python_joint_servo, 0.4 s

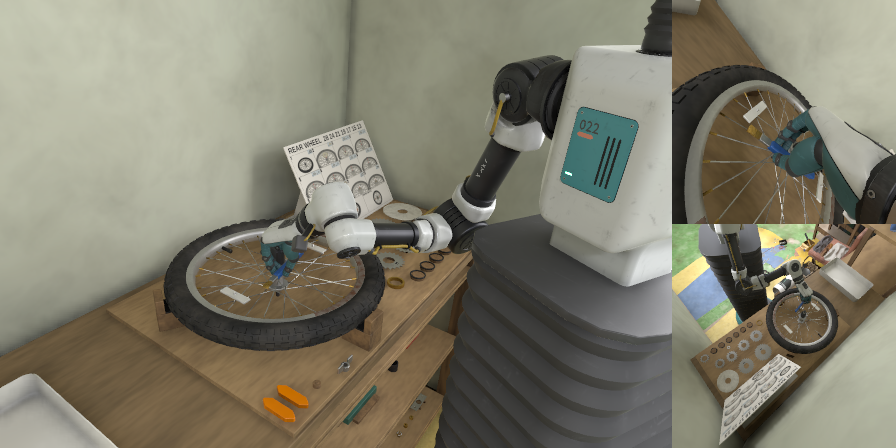R joints -8 22 114 -18 -86 50, 366 -426 935, -6 -19 -98, 67 -74 11, 9, tips 15 33 125, 23 56 126, 7 57 125, -10 43 56, -22 42 51. Torso joints 444. Base. Camera 646 387 1477, -40 -80 -45, -90 43 4
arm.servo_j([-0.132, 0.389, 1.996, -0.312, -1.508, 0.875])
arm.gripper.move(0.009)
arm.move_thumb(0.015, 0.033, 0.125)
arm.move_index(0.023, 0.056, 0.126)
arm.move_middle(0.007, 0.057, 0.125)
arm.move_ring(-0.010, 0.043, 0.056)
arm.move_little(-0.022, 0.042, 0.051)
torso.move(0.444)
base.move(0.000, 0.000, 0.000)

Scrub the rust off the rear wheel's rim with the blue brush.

arm.servo_j([-0.147, 0.397, 2.013, -0.308, -1.510, 0.885])
arm.gripper.move(0.000)
arm.move_thumb(0.018, 0.053, 0.118)
arm.move_index(0.022, 0.045, 0.121)
arm.move_middle(0.006, 0.050, 0.122)
arm.move_little(-0.021, 0.041, 0.052)
base.move(-0.058, 0.003, 0.013)
